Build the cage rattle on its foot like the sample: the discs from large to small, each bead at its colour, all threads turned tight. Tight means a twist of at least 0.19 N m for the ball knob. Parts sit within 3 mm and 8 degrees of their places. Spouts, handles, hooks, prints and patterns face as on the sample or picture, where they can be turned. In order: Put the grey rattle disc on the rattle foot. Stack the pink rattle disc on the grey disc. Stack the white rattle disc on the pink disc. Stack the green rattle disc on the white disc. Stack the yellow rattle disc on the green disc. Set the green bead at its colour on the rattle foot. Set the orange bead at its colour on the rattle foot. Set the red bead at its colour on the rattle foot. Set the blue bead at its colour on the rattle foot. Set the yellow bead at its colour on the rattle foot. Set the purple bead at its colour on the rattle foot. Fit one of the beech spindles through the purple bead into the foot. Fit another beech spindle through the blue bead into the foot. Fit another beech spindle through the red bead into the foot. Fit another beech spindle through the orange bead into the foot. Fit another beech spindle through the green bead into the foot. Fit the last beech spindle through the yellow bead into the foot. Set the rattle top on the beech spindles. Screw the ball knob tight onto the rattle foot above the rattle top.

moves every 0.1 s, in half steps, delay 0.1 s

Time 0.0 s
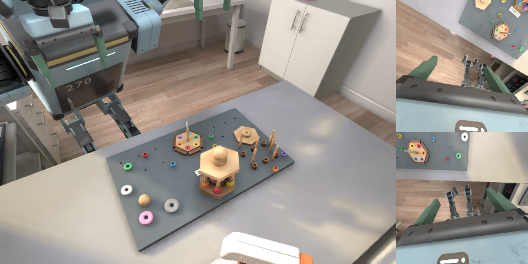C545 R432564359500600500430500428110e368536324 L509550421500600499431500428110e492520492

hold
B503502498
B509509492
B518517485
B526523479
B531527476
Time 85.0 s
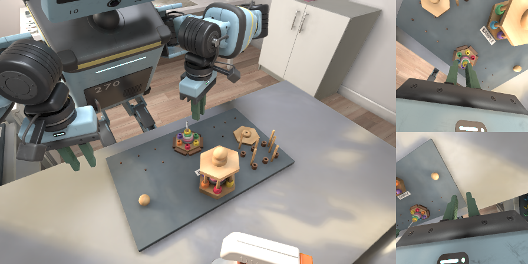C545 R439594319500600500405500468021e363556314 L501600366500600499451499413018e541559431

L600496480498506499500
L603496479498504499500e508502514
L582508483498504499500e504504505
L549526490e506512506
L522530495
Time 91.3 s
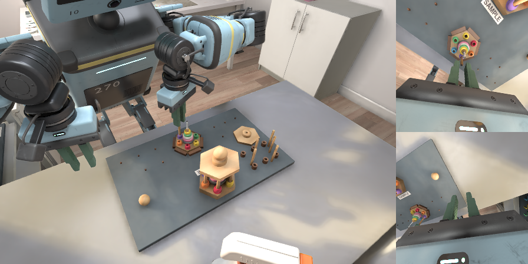C545 R439594319500600500405500468021e363556314 L485607368500600499447500416014e538561425

L570466468
L588490458500500500504
L597500454
L599502456e503506502
L597502454e498500496
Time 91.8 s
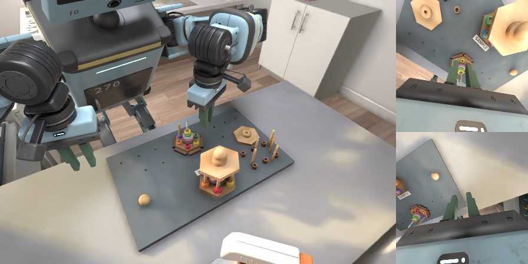C545 R439594319500600500405500468021e363556314 L504601360500600500447500415018e539560427

L598500453
L598500453
L593504457
L573510466
L550516477
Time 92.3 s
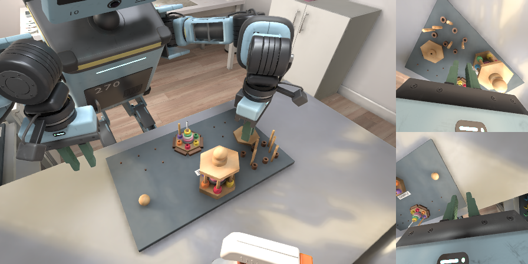C545 R439594319500600500405500468021e363556314 L530601348499600500447500415018e537562423

L525512487
hold
hold
hold
L500516500
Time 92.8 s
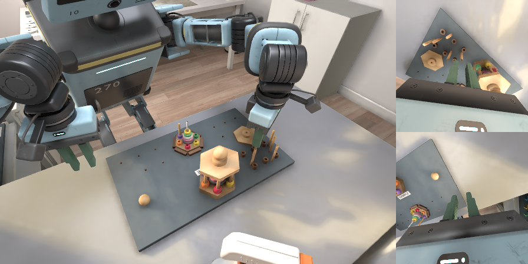C545 R439594319500600500405500468021e363556314 L537603345500600500447500415018e535563421

L501532498
L500540500
L500538500e506512501
L500532500
L500524500
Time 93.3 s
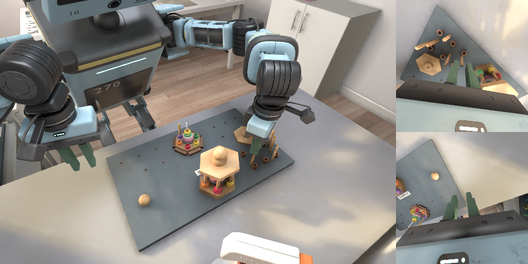C545 R439594319500600500405500468021e363556314 L537611344500600500447500415018e537567421

hold
L500504500
hold
L498500499500500500482
hold
hold
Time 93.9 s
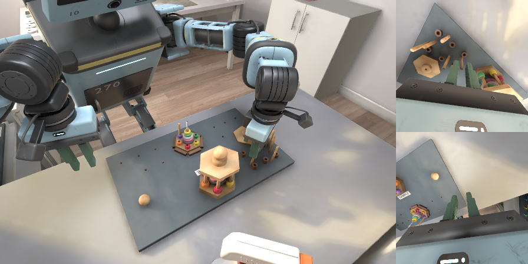C545 R439594319500600500405500468021e363556314 L537614344500600500447500415013e537568422

hold
hold
hold
L492480505500502500500
L480464513500506500500
L450468530500514500500
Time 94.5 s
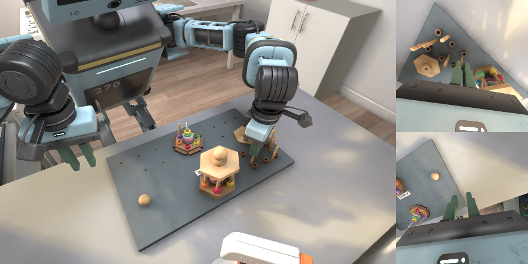C545 R439594319500600500405500468021e363556314 L536613345500600500446500416006e537568422

L424484547500520500500
L411488555500524500500e519488533
L410488557502524501500e514486527
L408488556502524501500e509488520
L409490554502524501500e504490512
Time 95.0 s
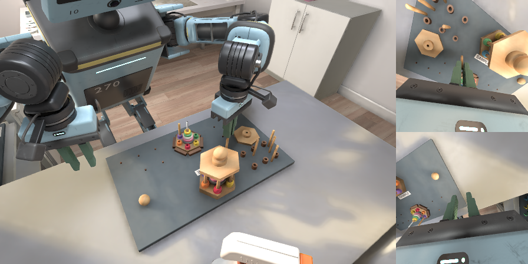C545 R439594319500600500405500468021e363556314 L517607357501600499432500427006e541564429

L409486554502524501500
L412490554502522501500
L427494544502518501500
L449502532502514501500
L474504515
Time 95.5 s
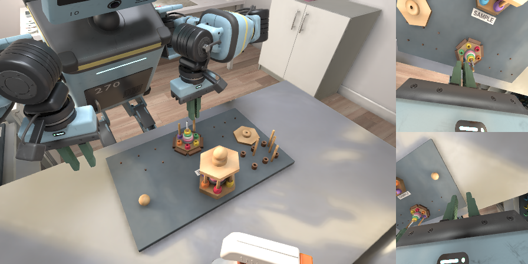C545 R439594319500600500405500468021e363556314 L495604370501600499419500442006e541561430

hold
hold
L500500500
L500502500
L500508500
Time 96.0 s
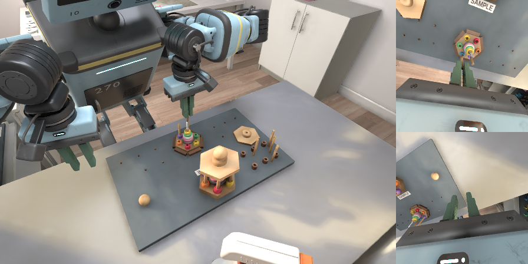C545 R439594319500600500405500468021e363556314 L490605372500600500416500445006e541562430

L500516500
L500518500499502502500
L500518500
L500518500500500500500
L500518500
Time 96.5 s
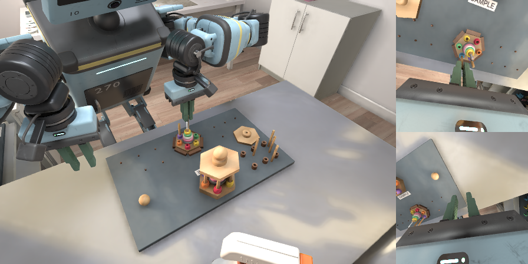C545 R439594319500600500405500468021e363556314 L490609372500600499416499446006e542564430

L500518500e502504501
L500520500e502504501
L500520500e501506498
L500522500
L500518500
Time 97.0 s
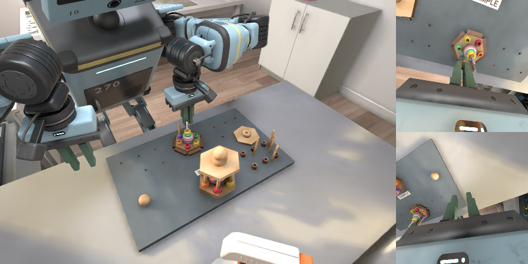C545 R439594319500600500405500468021e363556314 L490613372500600499416500446006e542565430

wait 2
L500506500
L500502500500500500510
L500500500500500500508
L500496500
L503474499
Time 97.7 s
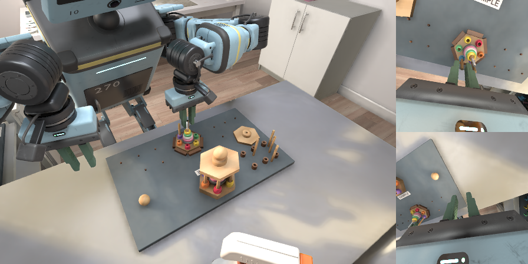C545 R439594319500600500405500468021e363556314 L490614372500600499416500446014e542566430

L512452496
L541452483
L573464470
L593480464
L603490460500500500504e508500514
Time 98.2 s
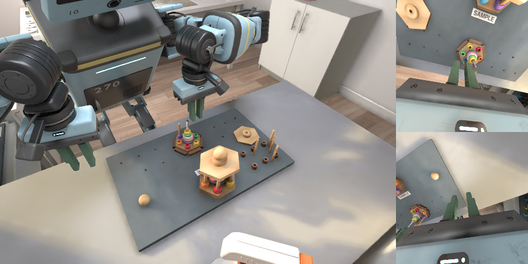C545 R438594319500600500405500468021e363556314 L499605369500600499416500446014e543563432

L604494459e503498507
L604492459
L604494459
L600496461
L578504469
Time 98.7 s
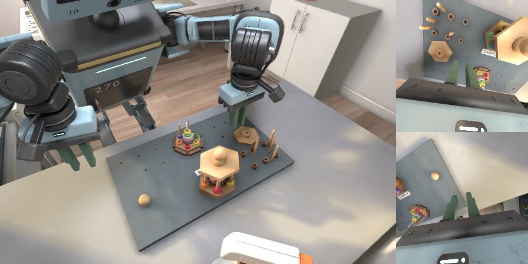C545 R439594319500600500405500468021e363556314 L528602358499600500416499446018e543564432

L554510477
L526508488
L509504496
hold
L500500500
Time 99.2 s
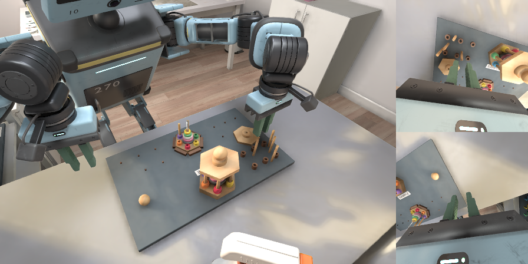C545 R439594319500600500405500468021e363556314 L540603353500600500416499446018e542565429

hold
hold
hold
L498498499
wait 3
L500518500
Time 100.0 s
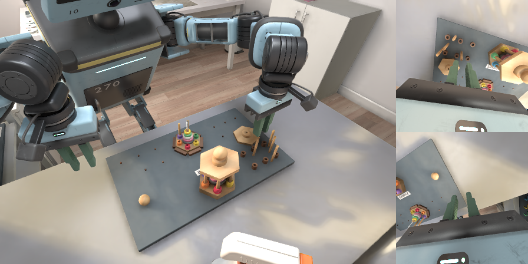C545 R439594319500600500405500468021e363556314 L540603353500600499416500446018e541565429

L500534500e507510507
L502542501
L500538500
L500532500
L500524500
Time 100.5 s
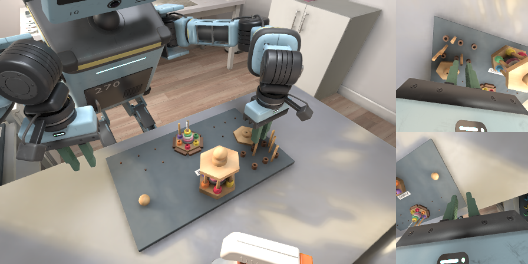C545 R439594319500600500405500468021e363556314 L540611353500600499416500446018e543568430

L500512500
hold
hold
L500500500500500500482
hold
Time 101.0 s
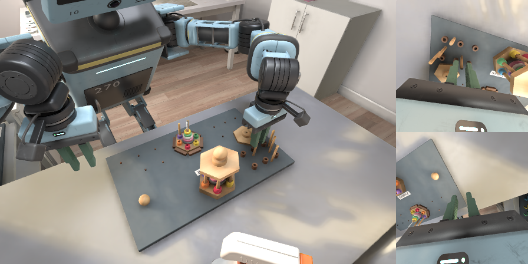C545 R439594319500600500405500468021e363556314 L541614353500600499416500446018e543570430

hold
hold
hold
hold
L497480501
L488460500
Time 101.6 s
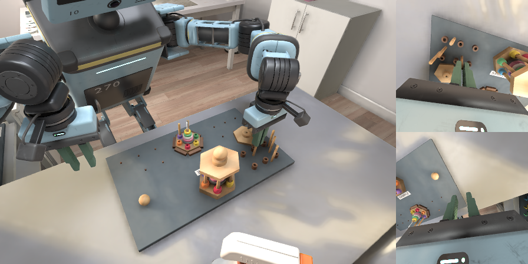C545 R439594319500600500405500468021e363556314 L541614353500600500416500446006e543570430

L457458504
L425470507
L407482510e493484493
L399490510e490484489
L398494509e488488485
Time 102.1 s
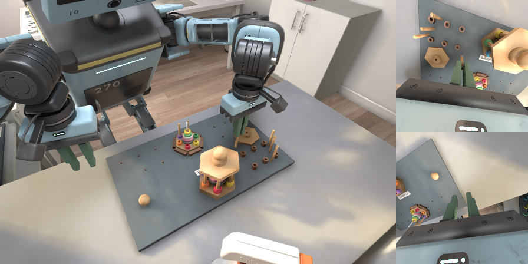C545 R439594319500600500405500468021e363556314 L523605355501600499416500446006e542565429

L395494510
L398494509
L402494509
L422500508
L445504505
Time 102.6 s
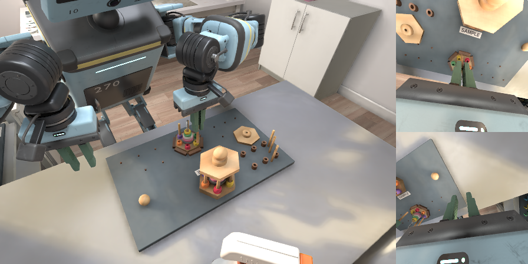C545 R439594319500600500405500468021e363556314 L498604357500600499416500446006e537562423

L470504503
hold
hold
hold
hold
L500508500
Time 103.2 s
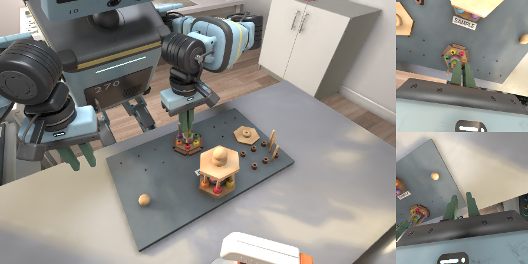C545 R439594319500600500405500468021e363556314 L490605358500600499416500446006e535562420

L500516500
L503520499e500500500
L503518499e502502501
L500516500
L500518500
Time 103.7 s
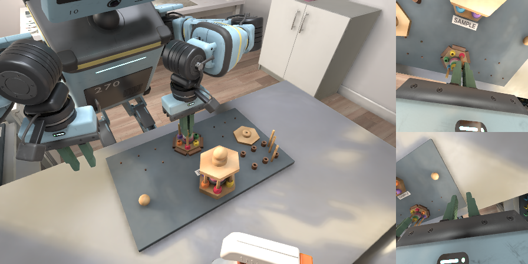C545 R439594319500600500405500468021e363556314 L490609358500600499416500446006e535563420

L500520500
L500520500
L500520500
L500524500
L500520500
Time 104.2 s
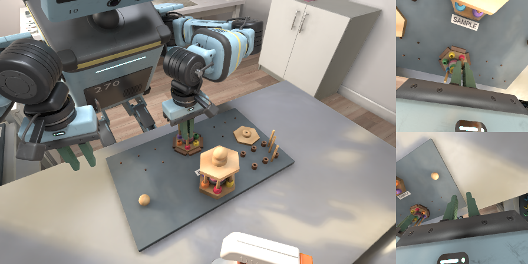C545 R438594319500600500405500468021e363556314 L490613358500600499416500446006e536566420

hold
hold
L500506500
L500502500500500500510
L500500500500500500508
hold
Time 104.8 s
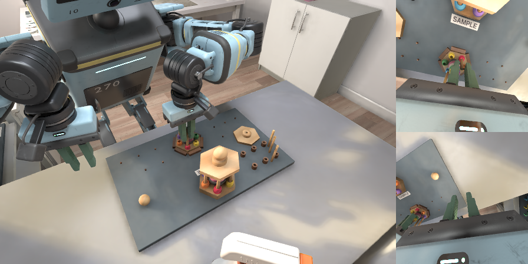C545 R439594319500600500405500468021e363556314 L490614358500600499416500446014e536567420

hold
L500496500
L503476499
L510456499
L540454499
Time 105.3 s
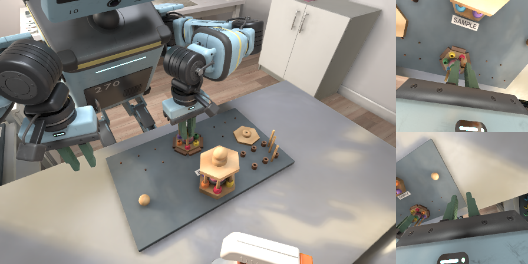C545 R439594319500600500405500468021e363556314 L491610357500600499416500446014e536566420

L574464499
L595480498e522494533
L604492496501500498504e520496532
L608494497e519498531
L608494497500500500500
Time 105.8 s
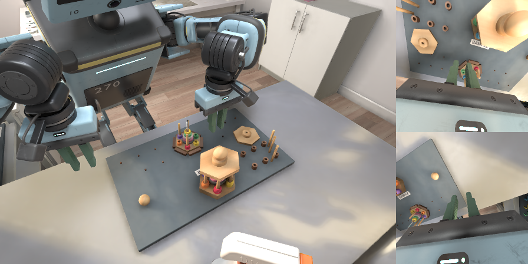C545 R439594319500600500405500468021e363556314 L513603357500600500416500446018e540563427

L608494497
L607494499
L605496498
L603498498
L582504497
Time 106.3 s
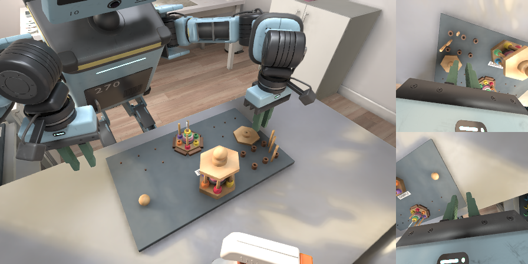C545 R439594319500600500405500468021e363556314 L543602357500600500416500446018e543564432

L553512498
L527510498
hold
hold
hold
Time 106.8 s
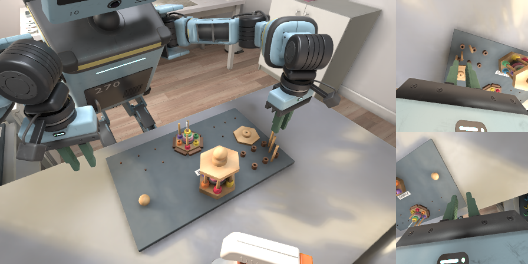C545 R439594319500600500405500468021e363556314 L554603356500600500416500446018e543565431

L500516500e502502504
L500532500e506506506
L500540500
L500540500
L498532499
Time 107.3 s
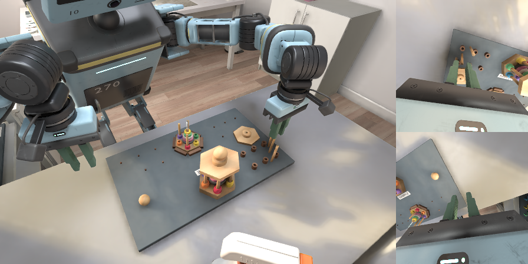C545 R439594319500600500405500468021e363556314 L554610356500600500416500446018e544567432

L498524499
L500512500
hold
hold
L500500500500500500483
hold
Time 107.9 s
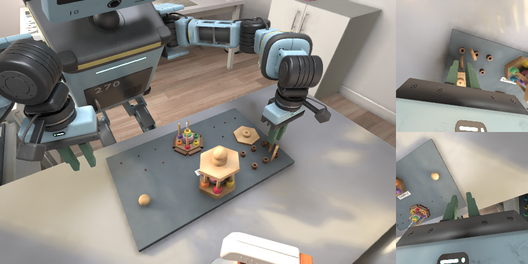C545 R439594319500600500405500468021e363556314 L553614356500600500416500446018e544570433

hold
hold
hold
hold
L496476500
L487454501500496500500
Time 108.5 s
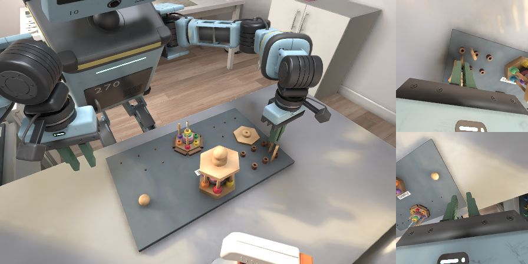C545 R439594319500600500405500468021e363556314 L553614356500600500416500446006e544570433

L458454502500482500500
L429466505500470500500
L413474507500466500500e499480506
L408480508500464500500
L405482509499464502500
